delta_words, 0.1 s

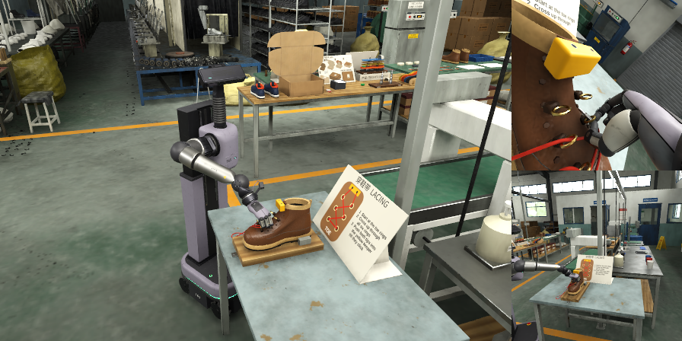R 42 843 1214, 25 97 0, 52 -14 -84, 0, tips 14 32 90, 16 44 91, 6 37 58, -8 35 51. Base. Camera 968, 0 44 90, 100 1 0

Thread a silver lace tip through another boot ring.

R right 1 away 1 tipaway 0t500497500i499506500m500499503r500499504 B500500500
